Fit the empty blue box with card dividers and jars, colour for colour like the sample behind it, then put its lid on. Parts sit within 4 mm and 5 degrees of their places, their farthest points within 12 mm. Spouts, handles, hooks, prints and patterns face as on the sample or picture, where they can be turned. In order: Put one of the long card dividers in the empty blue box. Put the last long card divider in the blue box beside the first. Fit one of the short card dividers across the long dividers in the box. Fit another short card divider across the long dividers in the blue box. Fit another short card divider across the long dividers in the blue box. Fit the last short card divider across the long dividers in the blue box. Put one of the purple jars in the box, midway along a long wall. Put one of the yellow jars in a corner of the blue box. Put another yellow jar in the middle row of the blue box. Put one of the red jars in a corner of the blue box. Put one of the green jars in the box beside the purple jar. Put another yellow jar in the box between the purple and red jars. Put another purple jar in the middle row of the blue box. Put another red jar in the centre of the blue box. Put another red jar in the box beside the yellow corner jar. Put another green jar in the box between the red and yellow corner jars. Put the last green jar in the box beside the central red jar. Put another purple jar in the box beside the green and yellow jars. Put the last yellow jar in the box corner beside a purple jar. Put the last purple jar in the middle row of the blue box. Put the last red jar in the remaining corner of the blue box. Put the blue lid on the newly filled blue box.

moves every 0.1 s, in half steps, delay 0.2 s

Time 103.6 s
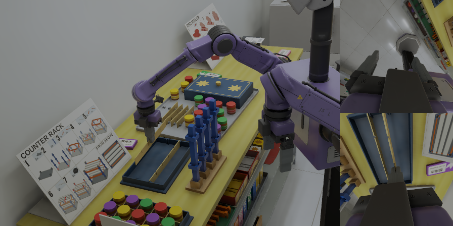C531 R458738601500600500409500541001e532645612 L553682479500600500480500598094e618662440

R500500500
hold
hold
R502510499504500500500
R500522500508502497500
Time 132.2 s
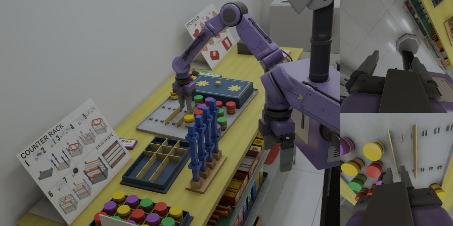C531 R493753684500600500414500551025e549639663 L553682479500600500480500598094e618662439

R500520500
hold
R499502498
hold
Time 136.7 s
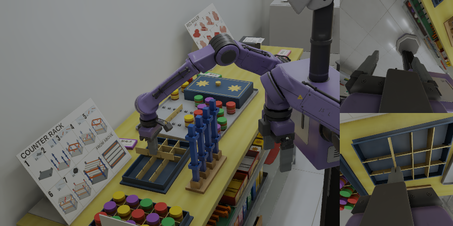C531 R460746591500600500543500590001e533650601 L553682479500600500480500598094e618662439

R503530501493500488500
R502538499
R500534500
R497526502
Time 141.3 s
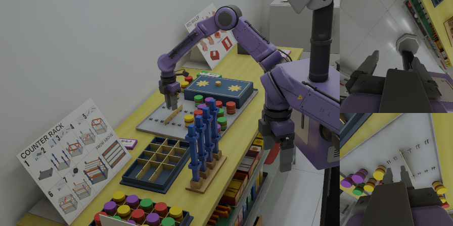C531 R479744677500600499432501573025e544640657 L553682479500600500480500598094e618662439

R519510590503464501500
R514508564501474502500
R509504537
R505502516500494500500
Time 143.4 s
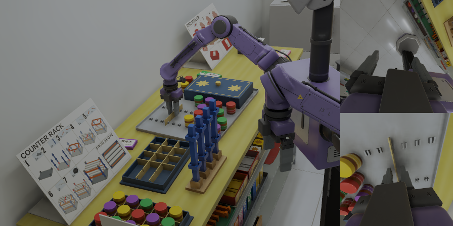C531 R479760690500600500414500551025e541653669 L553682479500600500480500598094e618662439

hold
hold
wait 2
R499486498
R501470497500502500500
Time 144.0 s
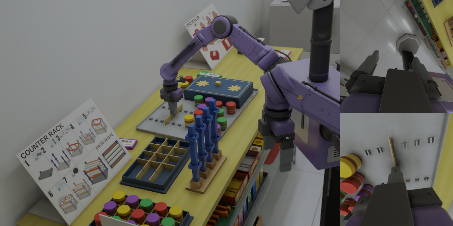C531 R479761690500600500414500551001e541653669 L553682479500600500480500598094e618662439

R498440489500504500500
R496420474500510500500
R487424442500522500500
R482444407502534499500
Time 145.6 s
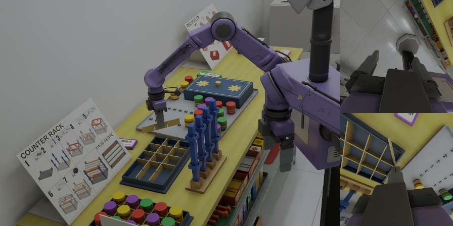C531 R466741632500600501474499596001e536639630 L553682479500600500480500598094e618662439

R473512371499548498500
R471512372499548498500
R473512371500548500500
R473514371498550501500
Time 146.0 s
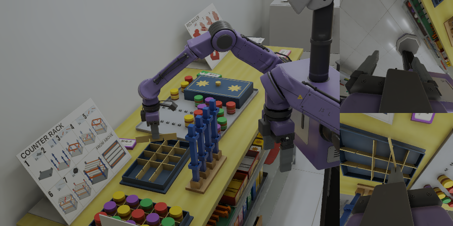C531 R461742611500600501501499600001e533643616 L553682479500600500480500598094e618662439

R473514373498548501500
R475512381498544501500
R481510406498536501500
R486506433500526500500
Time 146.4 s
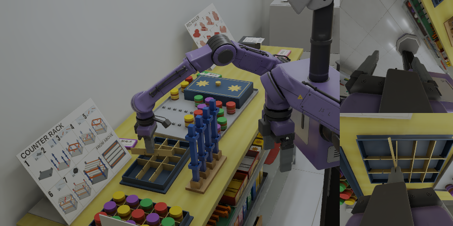C531 R456745590501600500529499596001e530651604 L553682479500600500480500598094e618662439

R491504463
hold
R498500497498502501500
hold
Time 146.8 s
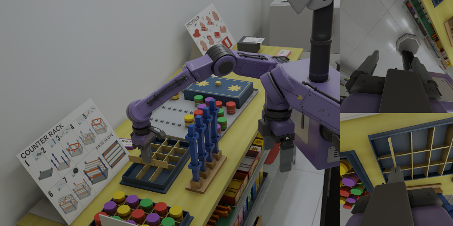C531 R454746579501600500542499591001e529658598 L553682479500600500480500598094e618662439

hold
hold
R502502499498500497500
R503506501496500493500
R503518501495500489500
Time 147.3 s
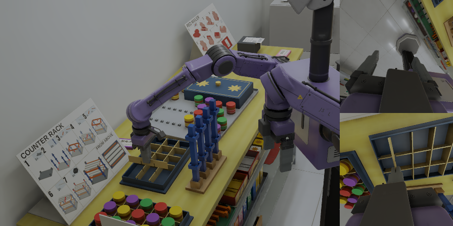C531 R454746578501600500543500590001e529658598 L553682479500600500480500598094e618662439

R503530501495500489500
R502536499
R498534501
R497526502
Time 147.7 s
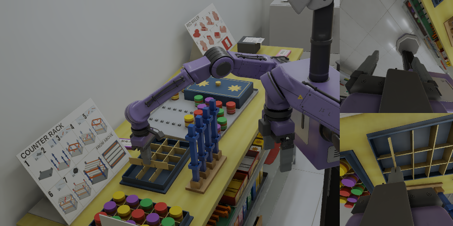C531 R454748578505600498543500590001e526661600 L553682479500600500480500598094e618662439

R493520504
R495516503500500504500
R497518502503500508500
R500522500504500510500
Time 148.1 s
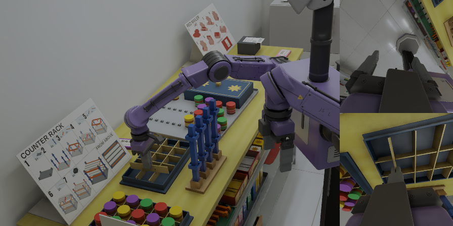C531 R454753579507600497543500590001e525665600 L553682479500600500480500598094e618662439

R502524499505500508500
R502528499504500507500
R502526499504500507500
R502520499
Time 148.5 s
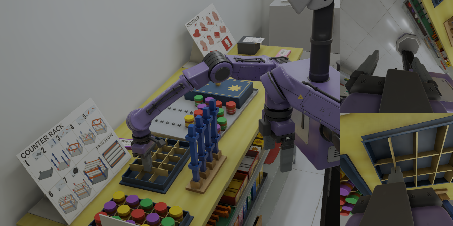C531 R454756579502600499543500590001e525665598 L553682479500600500480500598094e618662439

hold
hold
hold
R500502500500500500516
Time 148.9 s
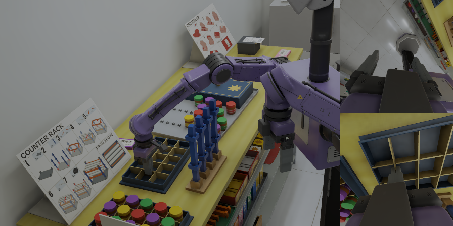C531 R454759579500600500543500590001e526665597 L553682479500600500480500598094e618662439

hold
hold
hold
hold
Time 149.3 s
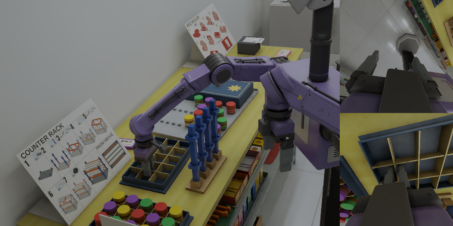C531 R454760579500600500543500590017e526666597 L553682479500600500480500598094e618662439

hold
R500488500
R501472502
R505444508500502500500
R511426521500506500535
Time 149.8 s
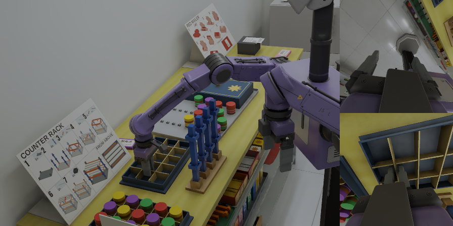C531 R454759579500600500543500590017e526665597 L553682479500600500480500598094e618662439

R527428551500512500500
R545444583500520500500
R559464609500526500500
R565476619499528498500
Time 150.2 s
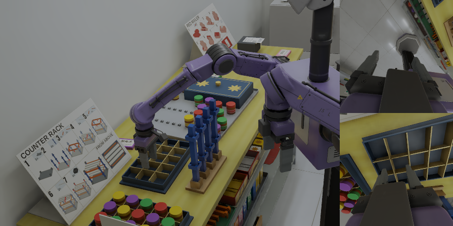C531 R456748583499600500546500589052e529657598 L553682479500600500480500598094e618662439

R568482623499528498500
R568486623499528498500
R569486625502528499500
R569486625502528499500
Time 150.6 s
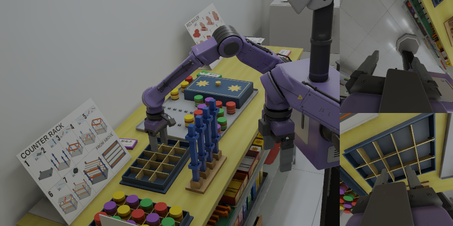C531 R467744602499600500559501580052e536644604 L553682479500600500480500598094e618662439

R569484625502530499500
R568486623500530500500
R568488623500530500500
R568490623502528499500
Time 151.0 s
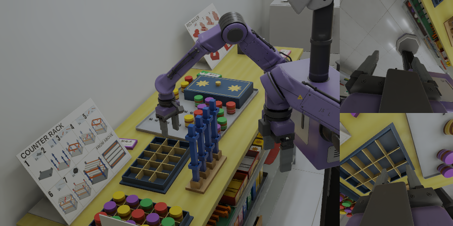C531 R478742622499600500572501570052e542635611 L553682479500600500480500598094e618662439

R568494623501528497500
R566500624501528497500
R566504624502528499500
R566508624502530499500
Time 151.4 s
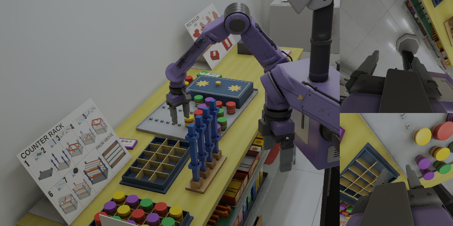C531 R489740642499600500582501557052e547629619 L553682479500600500480500598094e618662439

R568510623500530500500
R568512623500530500500
R568510623502528499500
R568512623502528499500
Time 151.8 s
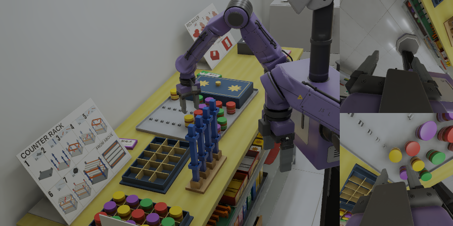C531 R500741663499600500591501542052e550627629 L553682479500600500480500598094e618662439

R568510623502528499500
R566510624502528499500
R564510621502528499500
R560510611502526499500
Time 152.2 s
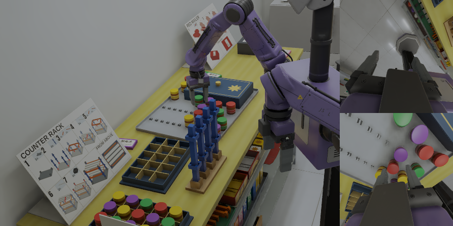C531 R511743683500600500596500527052e551627639 L553682479500600500480500598094e618662439

R548508588502520499500
R535504563502514499500
R520502535
R508500516503504501500
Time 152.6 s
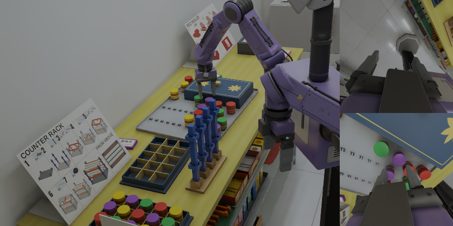C531 R521745700500600500599500514052e553630650 L553682479500600500480500598094e618662439

hold
hold
R500500500500500500500
hold
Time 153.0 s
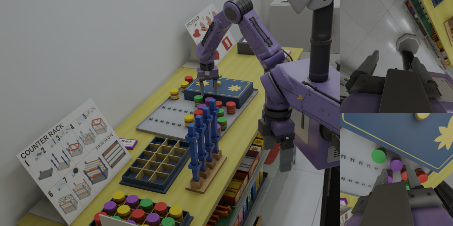C531 R522745703500600501599500511052e553630652 L553682479500600500480500598094e618662439

R500504500
R500512500
R500528500
R498546501498500501500
R498554501
R498550501
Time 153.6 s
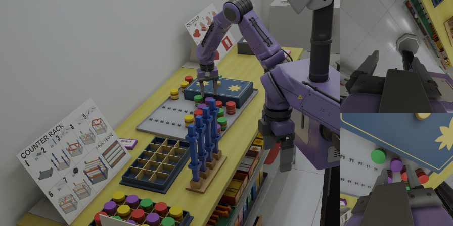C531 R523747703500600501599500511052e552631653 L553682479500600500480500598094e618662439

R500536500
R500522500
hold
hold
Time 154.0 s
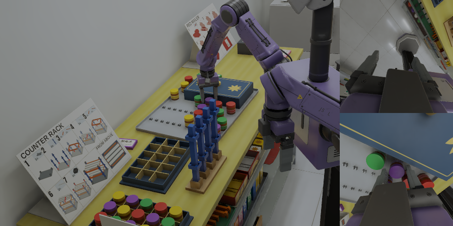C531 R522755703500600500599500511052e550635657 L553682479500600500480500598094e618662439

hold
R500500500500500500460
R500500500499500498460
R500500500500500500460
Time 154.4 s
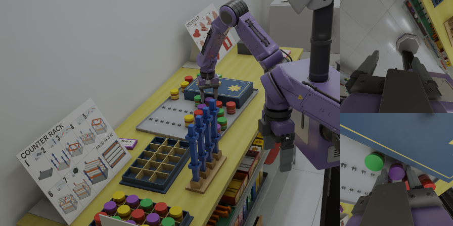C531 R522756703499600500599501511052e549636658 L553682479500600500480500598094e618662439

R500500500500500500490
R500500500500500500490
R500500500500500500490
hold
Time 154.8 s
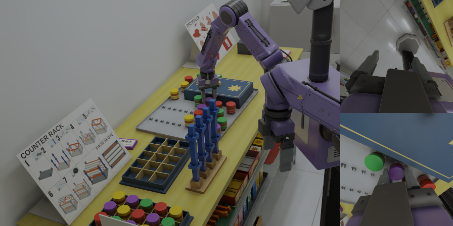C531 R522756703500600500599500511042e549636658 L553682479500600500480500598094e618662439

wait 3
R500488500
R500472500
R500442500
R500416496
R489398483500494500500e523458436
R476398461500488500500e511464415
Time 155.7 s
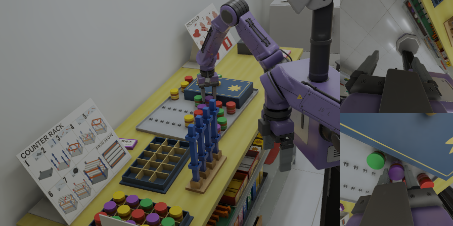C531 R522753703500600500599500511042e551634656 L552682479500600500480500598094e618662439

R453424433499478498500
R435454408499470498500
R423480392499464498500
R420490387500462500500
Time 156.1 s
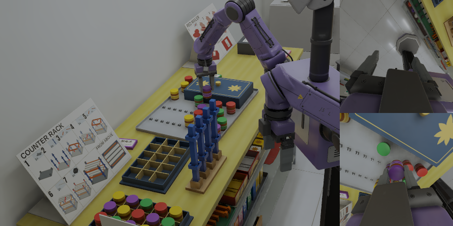C531 R519737698499600500599501517042e553627644 L553682479500600500480500598094e618662439

R419494386500462500500
R418494384498462501500
R418494384498462501500
R418494384498462501500
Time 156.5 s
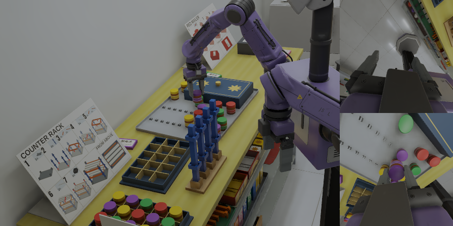C531 R506734680500600500593500537042e552626633 L553682479500600500480500598094e618662439

R418498384500462500500
R418500384500462500500
R419506386498462501500
R419512386498462501500
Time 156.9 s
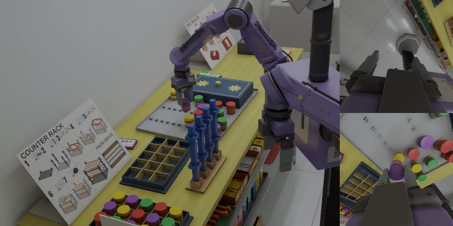C531 R492733662500600500583500556042e549628626 L553682479500600500480500598094e618662439

R419518386498464501500
R419522386498464501500
R417522387498462501500
R418522388498462501500
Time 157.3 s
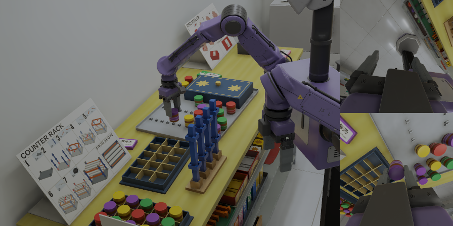C531 R479735643501600500569499572042e544632620 L553682479500600500480500598094e618662439

R420522387500462500500
R420522387499464503500
R422522391499464503500
R427520399498466501500
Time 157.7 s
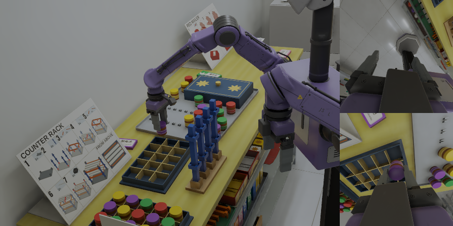C531 R465738624501600500552499585042e536640615 L553682479500600500480500598094e618662439

R443516420498474501500
R458510444500482500500
R475504468499490503500
hold
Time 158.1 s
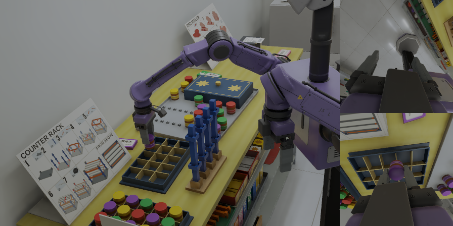C531 R453742608501600500535500594042e528650611 L552682479500600500480500598094e618662439

hold
hold
R501500502
hold
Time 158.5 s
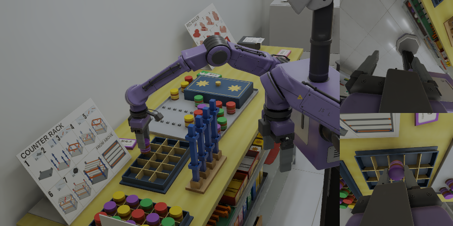C531 R450743603500600500531500595042e527654610 L553682479500600500480500598094e618662439

R500506500
R500514500502500499500
R500530500
R500550500
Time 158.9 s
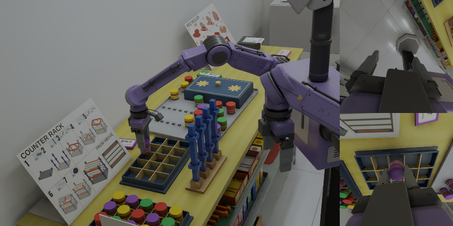C531 R450743604500600500531500595042e527654610 L553682479500600500480500598094e618662439

R498560501
R498554501
R500540500
R500524500
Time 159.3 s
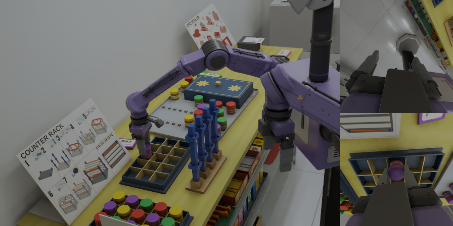C531 R450751604501600501531499595042e525657609 L553682479500600500480500598094e618662439

R502512499500500500515
hold
hold
hold
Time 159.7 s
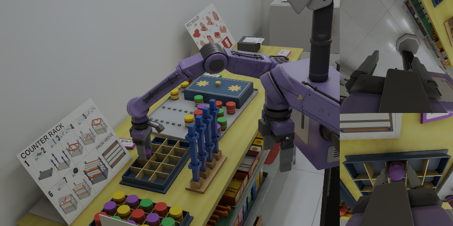C531 R450755603500600500531499595057e524660609 L553682479500600500480500598094e618662439

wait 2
R501488502
R501472502
R502444511
R507424522500500500503
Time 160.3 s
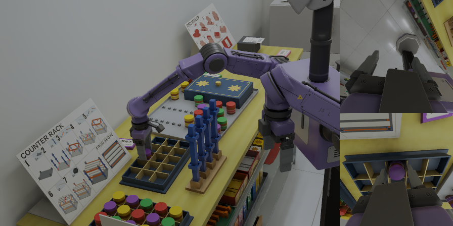C531 R450755604501600500531499595057e524660609 L553682479500600500480500598094e618662439

R517426558499500503500
R528446593500500504500
R534468622501502506500
R537482635501502506500
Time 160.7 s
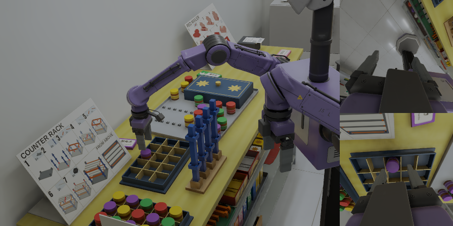C531 R452744609500600500531500595060e527653611 L553682479500600500480500598094e618662439

R538488636503504505500
R540490635503504505500e526462552
R541490637503502505500e524468553
R541490637503502505500
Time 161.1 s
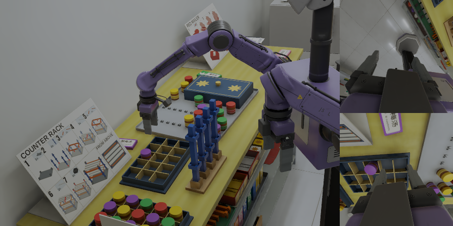C531 R458740630496600501532500595060e531644620 L553682479500600500480500598094e618662439

R539490638503502505500
R539490638503504505500
R539490638504504507500
R541492637504504507500
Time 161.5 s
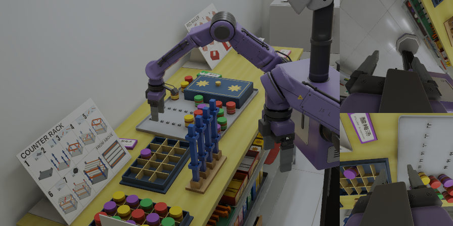C531 R464739653493600503533500594060e535639629 L553682479500600500480500598094e618662439

R541496637504502507500
R541498637501502506500
R539504638501502506500
R539508638503504505500
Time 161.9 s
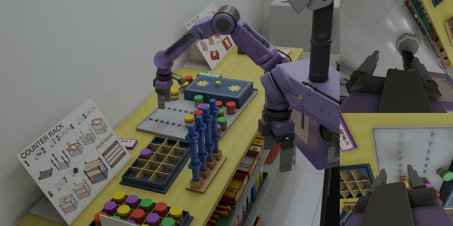C531 R471737675489599505535500594060e540637641 L553682479500600500480500598094e618662439

R538512636504502507500
R538514636504502507500
R538512636504502507500
R541514637503504505500
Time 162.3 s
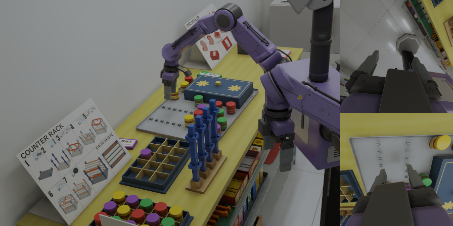C531 R477739698485599506536500593060e543638654 L553682479500600500480500598094e618662439

R541514637503504505500
R539514638504504507500
R539514638504502507500
R540512635504502507500
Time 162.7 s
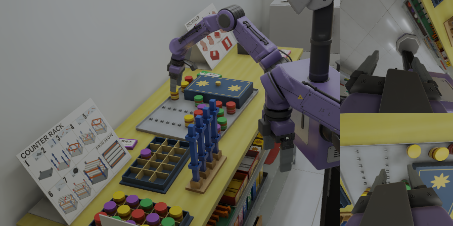C531 R484741720482598507538500593060e547643666 L553682479500600500480500598094e618662439

R538512632504502507500
R537512623503504505500
R528510598503502505500
R520506570502502503500
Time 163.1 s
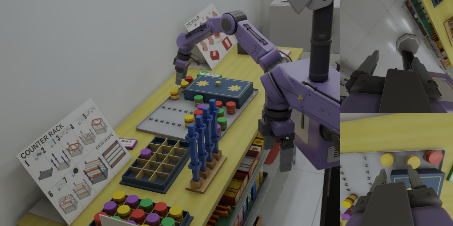C531 R491743742479597509539500592060e552653678 L553682479500600500480500598094e618662439

R510502539
hold
hold
hold
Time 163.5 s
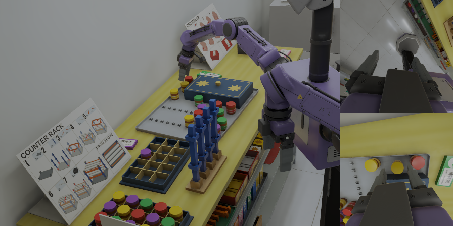C531 R494744754477597510540500592060e554661685 L553682479500600500480500598094e618662439

hold
R500510500
R498520501501500502500
R497538499
R497550499
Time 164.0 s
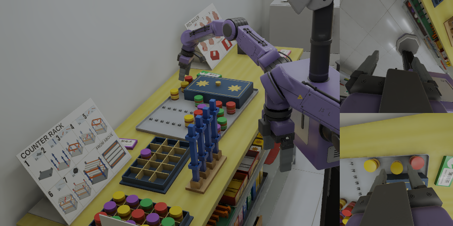C531 R494744754477597510540500592060e554662685 L553682479500600500480500598094e618662439

R500552500
R500542500
R500528500
R500516500
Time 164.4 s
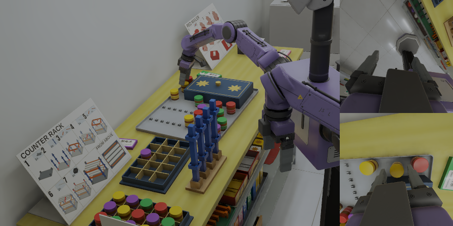C531 R494751754477597511540500592060e553666686 L553682479500600500480500598094e618662440

R500508500
hold
hold
R500500500500500500460
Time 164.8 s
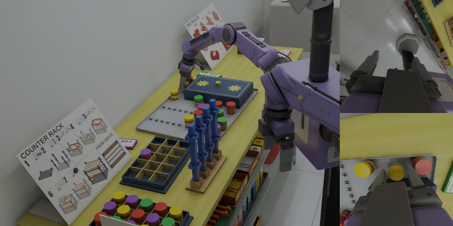C531 R494755754476597511540500592060e553668687 L553682479500600500480500598094e618662439

R502500499500502500460
R502500499500502500460
R500500500500500500490
R500500500500500500490
